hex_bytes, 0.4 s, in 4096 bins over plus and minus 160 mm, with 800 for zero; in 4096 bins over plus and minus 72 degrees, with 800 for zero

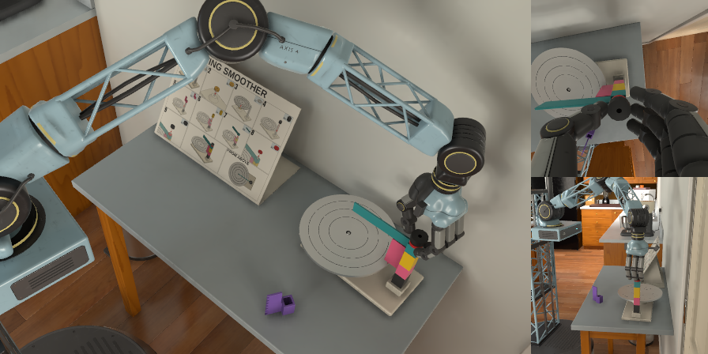R 395 986 702, 0 100 0, 61 0 -79, 34, tips 0 -30 176, 30 24 178, 0 27 179, -30 24 178. Base. Camera 2026, 4 76 65, 100 -6 0

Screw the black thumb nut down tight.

7F97FB800805801C0BE378008E07AA8007927D88007847D18007927D8800800800
